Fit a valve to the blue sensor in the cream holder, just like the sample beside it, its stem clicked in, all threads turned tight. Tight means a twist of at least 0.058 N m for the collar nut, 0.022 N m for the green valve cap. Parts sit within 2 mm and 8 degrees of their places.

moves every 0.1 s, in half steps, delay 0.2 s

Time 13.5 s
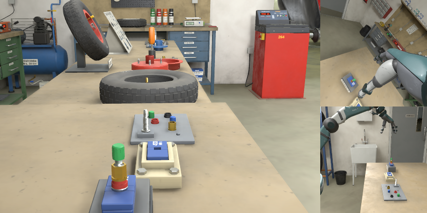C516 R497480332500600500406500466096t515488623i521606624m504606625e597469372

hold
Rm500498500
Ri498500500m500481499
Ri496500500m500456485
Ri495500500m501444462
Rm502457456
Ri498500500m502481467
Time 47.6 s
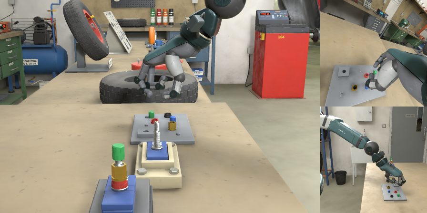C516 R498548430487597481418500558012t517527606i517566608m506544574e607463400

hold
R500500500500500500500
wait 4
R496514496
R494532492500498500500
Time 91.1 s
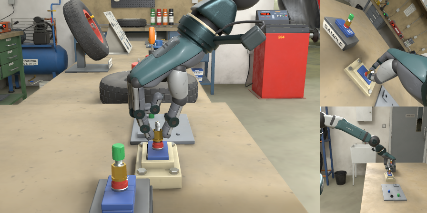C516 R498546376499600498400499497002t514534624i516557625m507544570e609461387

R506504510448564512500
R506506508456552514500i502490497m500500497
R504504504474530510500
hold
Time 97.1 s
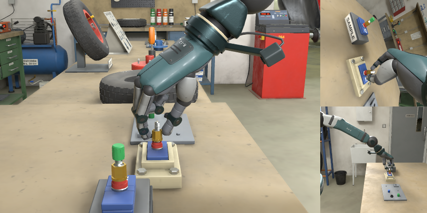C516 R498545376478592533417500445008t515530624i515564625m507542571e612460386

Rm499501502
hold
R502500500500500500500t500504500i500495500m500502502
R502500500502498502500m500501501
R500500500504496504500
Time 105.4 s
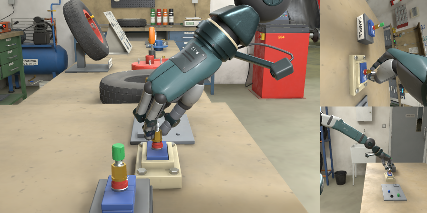C516 R498545376471588537421500438003t515533625i516559626m506543574e613459385

R494502506462548480500t502512496i502490495m500500497
R492502508450566478500m500500497
R494502510444576484500t503513496i502489496m500500497
R498502510444578492500t502512497m500500497
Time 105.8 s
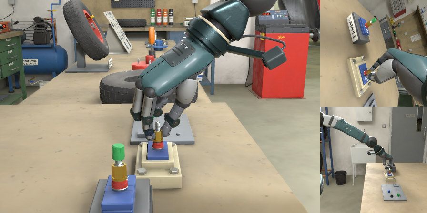C516 R498546376490597522408499462001t514534624i516557625m507543572e609461386

R500504512444578500500t503512497i501490497m500500497
R502504512442576506500
R506506510448566512500m500500497
R506506508456552514500
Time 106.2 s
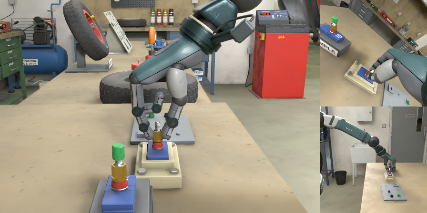C516 R498546377496599483402499518001t514534624i516557625m507544568e610460387

R504504504474530510500
Rt503511497m500500497
hold
hold
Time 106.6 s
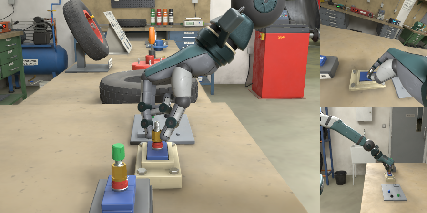C516 R498546377480590462412500547001t514535624i516557626m507544566e614459388

R500502500504496500500t501506498i501494498m500501500
R498500498506492498500t499500500i500499500m500500502
R498500496512488494500t500498500i500502500
R496498496518480492500t500496500i500504500
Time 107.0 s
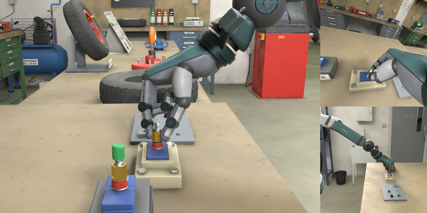C516 R498546377481591464411500546001t515534624i516558626m507544564e613459388

R496498494534460490500t500496500i499504500
R496496492548438488500
R496496490556426492500t500499500i499503500m500500502
R498496488556424500500t501500500m500501504
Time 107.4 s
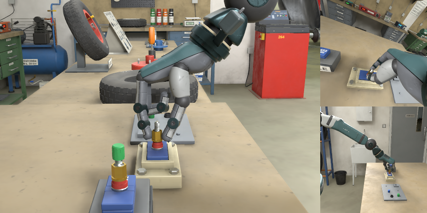C516 R498546377494597478403499525007t514530624i515562626m507544566e610461387

R502496488556424508500m500500504
R506498488554424514500m499501504
R506502490552432520500m499500502
R506502492544444524500m500500502
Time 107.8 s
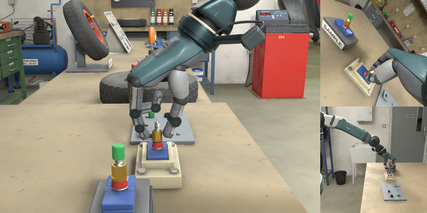C516 R498545376494598517405499470009t515530624i515564626m507544570e610461386

R506502496526466516500m500500502
R502500498510488506500m500500502
Rm500500502
R500500500
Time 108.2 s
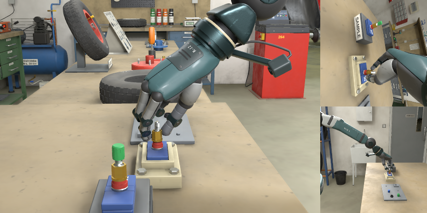C516 R498545376473589536420500440009t515530624i515564626m506544572e613460385

R502500500500500500500t500505500i501493500
R502500500502496502500
R500500500504494504500t500505500i501493500
R500500500500498500500i501493500
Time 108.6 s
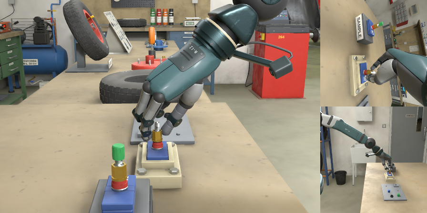C516 R498545376472589536421500439006t515532624i515561626m506544574e613459385

R498502500494506496500t501504499i501494498
R496502502486516490500t501508497i502491496m500500498
R496502504478528486500t501512496i502489495m500500497
R494502506462548480500m500500497
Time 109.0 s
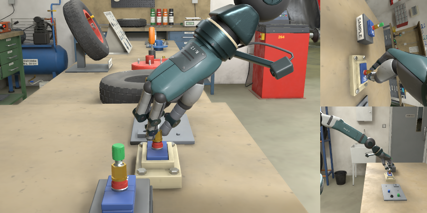C516 R498545375473590535420500440002t515533625i516557626m506544574e612460385

R494500508450566478500t502511497m500500497
R494502510444576484500t503510497m500500497
R498502512444578490500m500500497
R500504512444578500500
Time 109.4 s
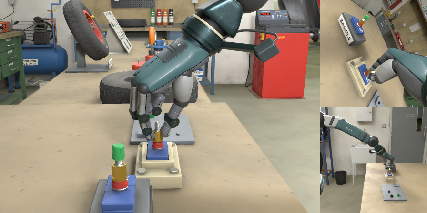C516 R498546376496599513403499475001t514534624i516557626m506544570e609461386

R504506510444576506500m500500497
R506506510448566512500
R506506508456552514500
R504504504474530512500i501490497m500500497
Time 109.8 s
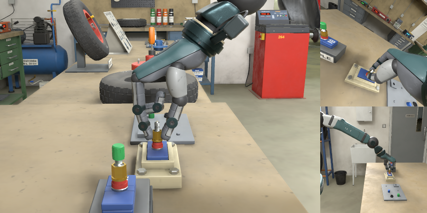C516 R498546377492596474405500530001t514534624i516557626m507544567e612460388

hold
hold
R500502500
Rt502508498i501492498
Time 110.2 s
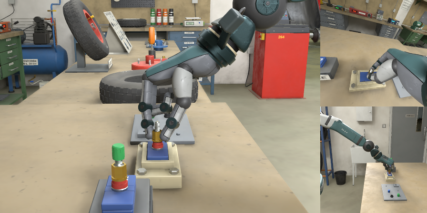C516 R498546377480590462412500547001t515534624i516557626m507544564e614459388

R500502498504496498500t500503499i500497499
R498500498506492496500t500499500i500501500
R498500498512486494500t500497500i500503500
R498498496518478492500t500495500i500505500
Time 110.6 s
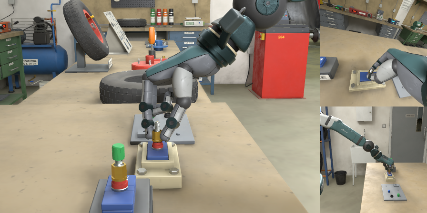C516 R498546377481591463411500546002t515534624i516558626m507544563e613459388

R496496494534458490500
R494496492548438488500t500499500i499504500m500500502
R496496490556426492500m500500504
R498496488556424500500m500499504
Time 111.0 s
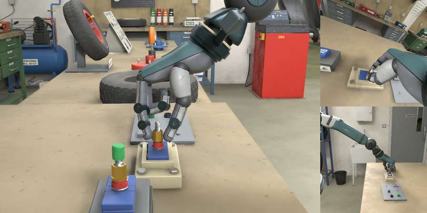C516 R498546377494597479403499525009t515529624i516562626m507544563e610461387

R502496488556422508500i500500499m500499507
R506500488554424514500
R508502490550432522500m500500505
R508502492544444524500
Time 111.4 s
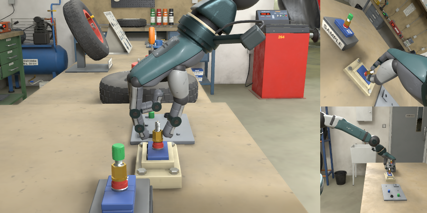C516 R498545376494598517405500469008t515530624i515564626m507543569e610461386

R504502496526466516500m499500502
R500500498510488506500
R500500500
Rm500501501
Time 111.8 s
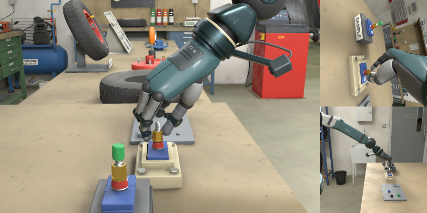C516 R498546376473589536420500440008t515530624i515564625m506543573e613460385

R500500500500500500500t500505500i500496500
R500500500502498502500
R500500500504496504500i500496500
R500500500502498500500t500499500i500496500
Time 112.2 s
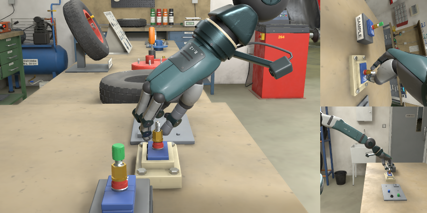C516 R498546376472589536421500439005t515533624i515561625m506544574e613459385

R500502500496506496500i501496500
R498502502486516490500t501502500i500499500
R496502504476528486500t501508498i500497498m500500499
R494500506462548480500t502512497i501494497m500500497
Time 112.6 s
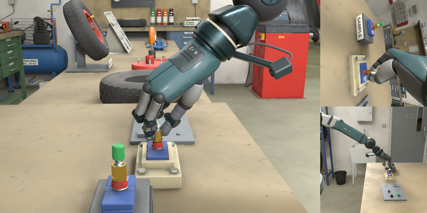C516 R498546376475591535418500442004t514532624i516558626m506544574e612460385

R492500508450566478500t502512496i502492497
R494500510444576484500t502510497m500500497
R496500510444578492500m500500497
R500502510444578500500m500500497
